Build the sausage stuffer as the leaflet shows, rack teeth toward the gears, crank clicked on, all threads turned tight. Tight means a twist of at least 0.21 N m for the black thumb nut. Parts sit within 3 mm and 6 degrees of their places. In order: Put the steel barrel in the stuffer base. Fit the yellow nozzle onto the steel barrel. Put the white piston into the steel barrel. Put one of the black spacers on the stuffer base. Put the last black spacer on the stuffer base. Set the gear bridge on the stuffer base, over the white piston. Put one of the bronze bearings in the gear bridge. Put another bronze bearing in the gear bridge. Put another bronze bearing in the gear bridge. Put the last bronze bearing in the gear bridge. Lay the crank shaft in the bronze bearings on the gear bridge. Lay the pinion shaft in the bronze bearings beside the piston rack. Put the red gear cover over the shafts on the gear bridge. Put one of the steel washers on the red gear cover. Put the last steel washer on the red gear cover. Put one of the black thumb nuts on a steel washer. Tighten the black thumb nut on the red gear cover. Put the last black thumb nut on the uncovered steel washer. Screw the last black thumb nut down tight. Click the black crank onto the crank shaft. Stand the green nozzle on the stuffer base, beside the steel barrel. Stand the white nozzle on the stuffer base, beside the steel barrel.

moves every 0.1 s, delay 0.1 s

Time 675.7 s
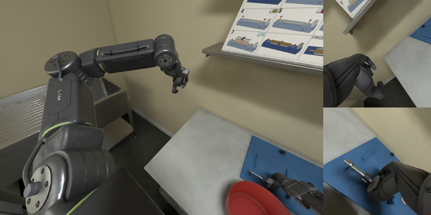C541 R643674297499600500566501575027t513513604i513567605m505537561r492534554l482533549e609583224 L518568358500600500435499424022t513485591i514437591m506464562r492466555l482467550e428537335 E541540

Rt504540485i506461485m500500497r500500498l501501498
Rr500500498l500500498
Ri507461485m500500497r500500498l500500498
hold
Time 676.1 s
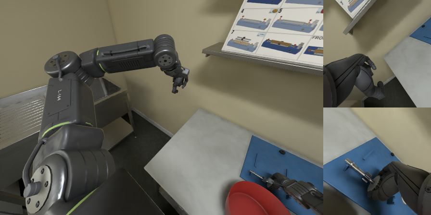C541 R643674297499600500566501575026t513514604i511566605m505537557r492534551l482533546e609583224 L518568358500600500435500424022t513485591i514437591m506464562r492466555l482467550e428537335 E541540

Rm500500498r500500498l500500498
Rm501500498r500501498
R499495498
R499488498
R499482499e506486496
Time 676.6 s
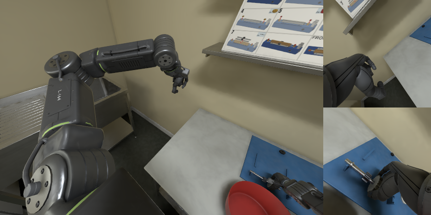C541 R643674297499600500566501575026t513514604i511567605m506537554r492534548l482533544e609583224 L518568358500600500435499424022t513485591i514437591m506464562r492466555l482467550e428537335 E541540

R500477499500500499500t503539485m500501499r500501499l500501499e507483494
R499480499e506486496
R499486499e504492499
R499493498e501495499
